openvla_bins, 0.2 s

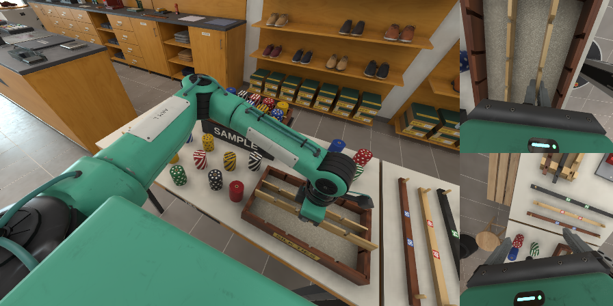R 661 -35 438, 0 67 74, -4 74 -67, 110. L 221 187 500, 4 69 72, -51 64 -58, 5. Base. Camera 564, 0 -67 -74

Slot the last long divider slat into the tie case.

128 128 128 128 128 128 255 127 130 130 128 128 128 1 128 128 128
